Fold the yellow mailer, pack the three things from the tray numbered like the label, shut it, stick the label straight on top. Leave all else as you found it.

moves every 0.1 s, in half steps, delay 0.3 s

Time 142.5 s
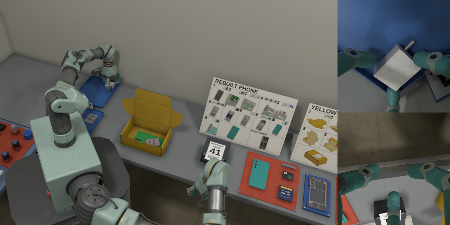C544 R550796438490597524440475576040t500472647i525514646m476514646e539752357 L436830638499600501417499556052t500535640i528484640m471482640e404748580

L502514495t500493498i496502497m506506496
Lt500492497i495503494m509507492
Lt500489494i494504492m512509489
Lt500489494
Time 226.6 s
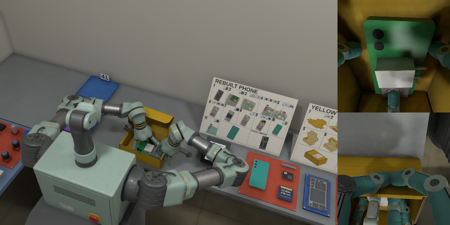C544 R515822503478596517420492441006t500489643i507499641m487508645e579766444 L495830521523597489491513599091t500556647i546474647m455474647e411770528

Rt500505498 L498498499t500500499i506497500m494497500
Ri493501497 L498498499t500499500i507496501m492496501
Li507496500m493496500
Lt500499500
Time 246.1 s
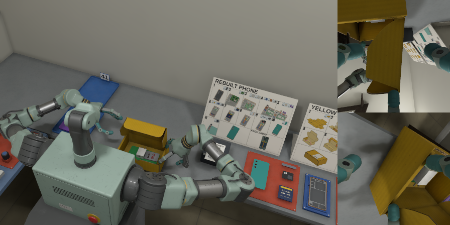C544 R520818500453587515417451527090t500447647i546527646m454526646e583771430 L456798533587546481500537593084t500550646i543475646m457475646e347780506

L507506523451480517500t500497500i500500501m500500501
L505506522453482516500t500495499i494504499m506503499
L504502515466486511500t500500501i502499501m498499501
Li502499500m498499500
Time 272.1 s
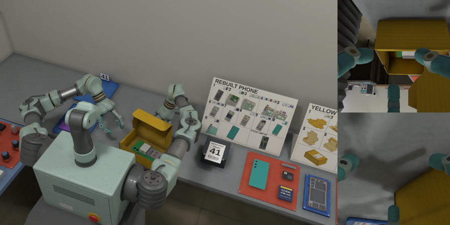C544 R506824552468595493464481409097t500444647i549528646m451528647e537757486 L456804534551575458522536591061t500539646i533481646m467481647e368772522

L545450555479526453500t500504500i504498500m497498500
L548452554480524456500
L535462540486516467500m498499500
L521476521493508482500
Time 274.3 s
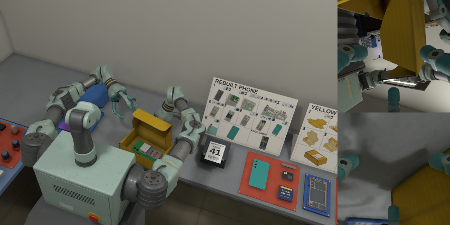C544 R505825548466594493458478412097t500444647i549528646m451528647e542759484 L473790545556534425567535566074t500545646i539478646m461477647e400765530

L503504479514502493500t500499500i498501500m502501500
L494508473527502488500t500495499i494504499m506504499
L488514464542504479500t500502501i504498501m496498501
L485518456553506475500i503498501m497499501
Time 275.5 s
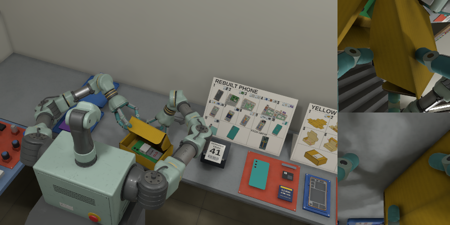C544 R505825543464593491453474416097t500444647i549528646m451528647e547761480 L474798531560558445576481562062t500539647i532481646m464480647e381777524

Lt500495499i497502499m505504499
Lt500497500i501499501m500501500
Lt500498500i503498501m498500500
R499496497 Lt500499500i504498501
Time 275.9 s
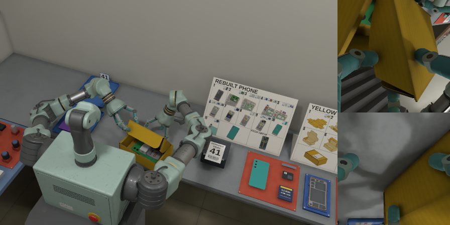C544 R505825543464593491453474416097t500444647i549528646m451528647e547761480 L473800529563560450575472560052t500537646i526485645m469482646e378779522

Li504498501m499500501
Lt500499500
R499498497
Lt500499500
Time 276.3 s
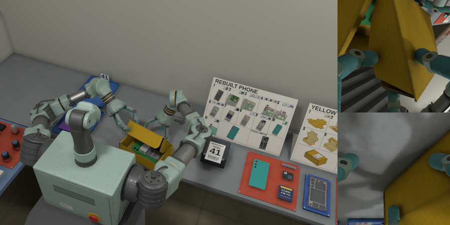C544 R505825543464593491453474416097t500444647i549528646m451528647e547761480 L473800529563560450575472560054t500537646i527484645m468482646e378779522

Li501499500m500500499
Lt500499500
L497506492509500500500m501500500
L491522485526500496500t500499500i499501500m501500501
L486536483543500497500t500502500i501500500m499499501
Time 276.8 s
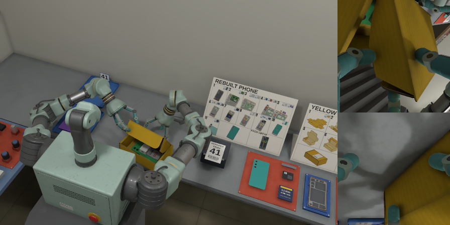C544 R505825543464593491453474416097t500444647i549528646m451528647e546761480 L473800529563560450575472560058t500538646i530483646m467481647e378779522

L482544487552500501500
L483544490555498500500
L485546489552498492500
L487544485544498485500t500501500i502499500m501500499
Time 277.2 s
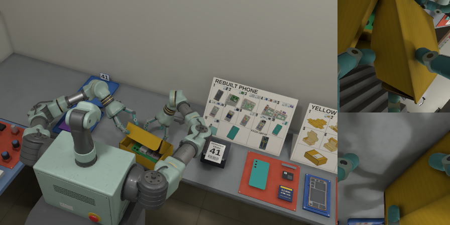C544 R505825543464593491453474416097t500444647i549528646m451528647e546761480 L472803528564564457574464556060t500539647i530483646m465480647e374780520

L489538486533500484500
L490528487520500489500t500503500i506496500m500499499
L492518488508500497500
L492512488499500502500t500503499i506496500m498497499
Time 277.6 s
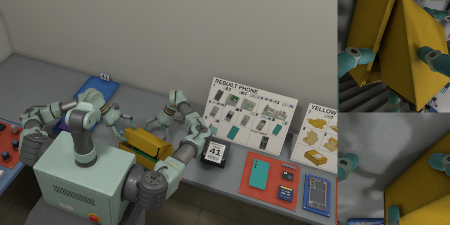C544 R505825543464593491453474416097t500444647i549528646m451528647e546761480 L470811527566571478572446543066t500542647i532482646m462479647e366783516

L495510487496500505500m498498499
L494508489t500501500m498498500
L498506490497500503500i502499500
Lt500497500m500500501
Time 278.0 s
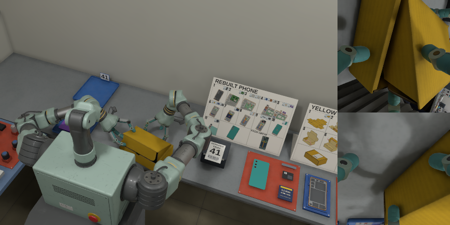C544 R505825543464593491453474416097t500444647i549528646m451528647e546761481 L468814525570570484570439539075t500548647i537478646m460477646e362786512

Lt500495500
Lt500493500m501501500
Lt500492500m501501500
Lt500491500
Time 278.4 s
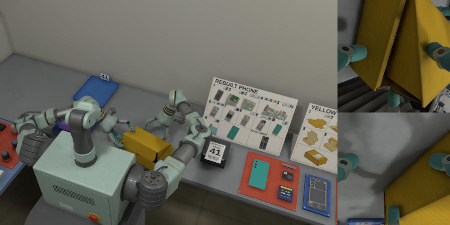C544 R505825543464593491453474416097t500444647i549528646m451528647e546761481 L467815524569570483570441540082t500553646i540477646m458476647e361786511

L502498496t500490500
L504488500498500504500t500490500
L505486502501500503500t500496500i497502500m503502500
L507488503505498498500t500495499i492505499m508505499
L506492505509500495500
L506496505511500494500t500494499i492504499m509505498
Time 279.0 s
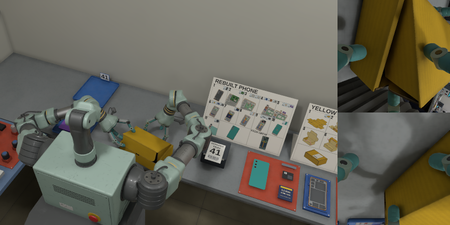C544 R505825543464593491453474416097t500444647i549528646m451528647e546761480 L468815525569570483570441540079t500550647i540477646m459477647e361786512

Lt500493500i494503500m508504499
L503500499503500499500i495503500m508503500
L500502496495500502500t500494500i496502500m508503500
L498504495489500506500t500493500i497502500m508505499
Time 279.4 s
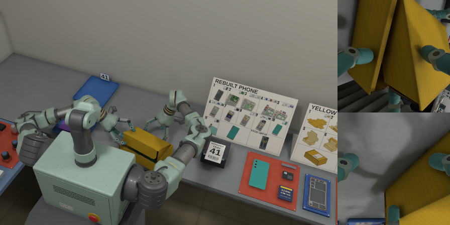C544 R505825543464593491453474416097t500444647i549528646m451528647e546761480 L469813526571569486569438538065t500545646i532482645m465481646e362786512

L497506492484500511500t500493499m508506498
L495506491484500512500m506506498
L496506489486500511500t500494499
Li498500499m503505499
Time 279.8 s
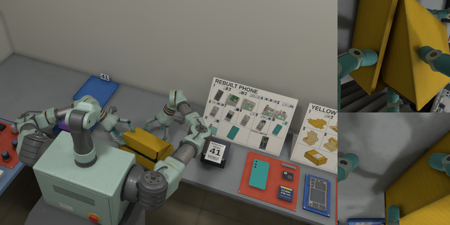C544 R505825543464593491453474416097t500444647i549528646m451528647e546761480 L469814525570570484569439539059t500543647i528484645m468480647e362786512

Lt500495499i499500500m501504500
Lt500496499i501499500m498502500
Lt500497500i502498501
Lt500498500i503498501m498501500
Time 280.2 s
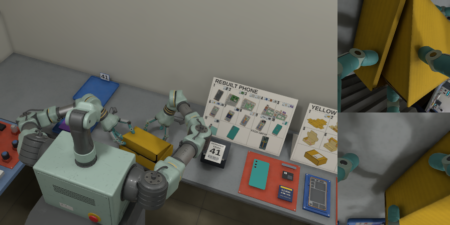C544 R505825543464593491453474416097t500444647i549528646m451528647e546761481 L468815524566572480572446543056t500542647i527485645m470482646e363785513

Li503498501
hold
Lt500496500i500500499m501502500
Lt500495499i498501499m502503500
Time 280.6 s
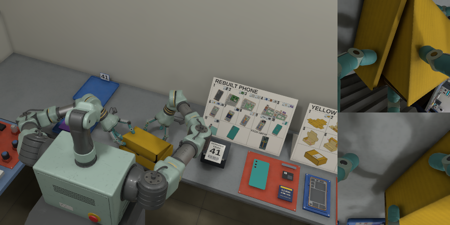C544 R505825543464593491453474416097t500444647i549528646m451528647e546761480 L468815524566572479572446543061t500544647i529483646m468481646e363785514

L498502495497498503500t500498500i499500500m501501500
L495504491494498504500t500501500i501499501m499500500
L494506489491498505500t500502500i503499501m498499500
L494508489491500505500t500499500i501500500m499500500
L494510489493500506500t500499500i502499500m499500500
L494514489493500506500t500501500i503498500m498499500
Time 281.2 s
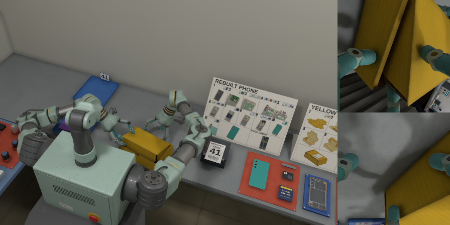C544 R505825543464593491453474416097t500444647i549528646m451528647e546761480 L467815524566572479572447544062t500545647i530483646m467481646e363785513

L494514489t500502500i504498500m497498500
L494514489494500504500
L494514489t500501500i507496500m495497500
L495516491497500503500i506496500
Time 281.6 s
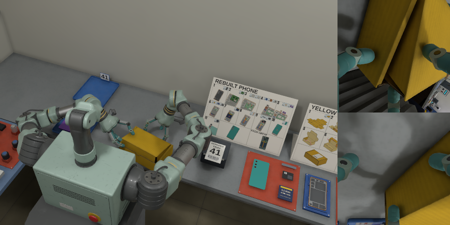C544 R505825543464593491453474416097t500444647i549528646m451528647e546761480 L466817523564573476573450546068t500549647i532482646m465480646e363785513

L497516492
L499514493t500497499
L500510496502500501500
L500508496503502499500t500495499
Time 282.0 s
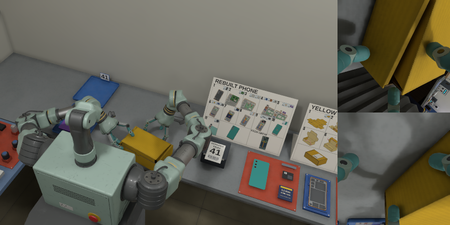C544 R505825543464593491453474416097t500444647i549528646m451528647e546761480 L465819522563573474574453548079t500553647i538478646m461477646e362786512

Lt500495500
L500504496t500494500
L502502496500500500500
Lt500494500
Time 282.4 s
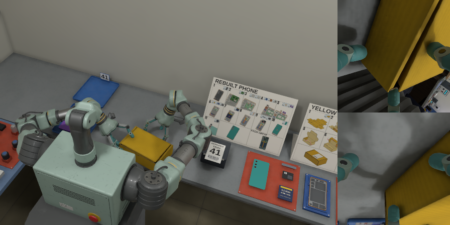C544 R505825543464593491453474416097t500444647i549528646m451528647e546761480 L465821521563573475574452547081t500553646i540477646m460477646e362787512

Lt500494500
L499498497
Lt500494500
L499500497t500494501
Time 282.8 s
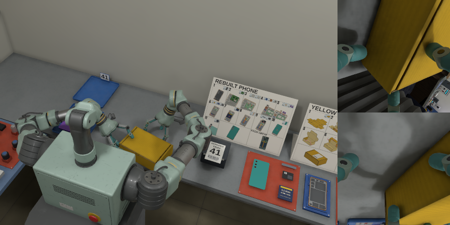C544 R505825543464593491453474416097t500444647i549528646m451528647e546761480 L465822521564573475574451547080t500552646i540477646m460477646e362787511

Rt500502500i498499500m501500500 Li499501500m501501500
R509482500t500503500i496498500m503498500 L499492497t500494500i498501500m502501500
R523462504501504503500t500501500i499499500m501500500 L499474497t500498499i497502500m503502500
R535430490499510508500t500501500i497498500m502499500 L498458499t500491498i489506498m511507498
R540404470497520516500t500509499i488493499m511493499 L500448500t500484497i480512495m520512495
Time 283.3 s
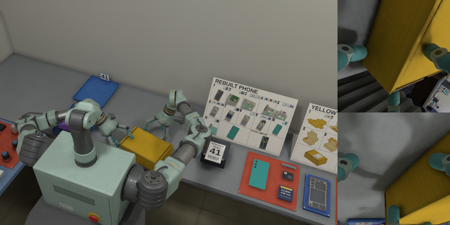C544 R505825543464593491453474416096t500444647i549528646m451528647e546761480 L465822521564573475574451547078t500549647i540477646m460477646e362787511

R542390446495526522500t500503500i496498500m504498500 L503446499501496507500t500489498i487507497m513507497
R545386435495528526500t500504500i497499500m504498500 L507442499501490513500t500491499i491505498m509505498
R549402425494534532500t500502500i497499500m503499500 L514440498502484521500t500502503i508495504m492495504
R552420423492540538500t500501500i499500500m501500500e589524399 L521440498502480525500i507496504m493496504
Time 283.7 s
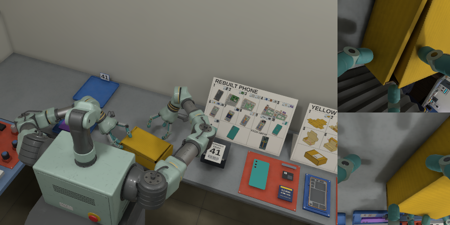C544 R508818543461592492451473417091t500446647i546526646m453527647e552757478 L465818521564573475574452547063t500543646i533481645m467481645e362785513

R559442417489548545500t500505500i497498500m503498500 L527448499503480528500t500501502
R563454414490552548500i496497500m505497500 L531456503504478530500i500500501m501500501
R567462409489554550500t500501500i500499500m501499500 L533464504502478529500t500497499i497502499m503502499
R567464409490554548500t500501500i499499500m502499500 L537468506502478529500t500498500i499501500m501501500
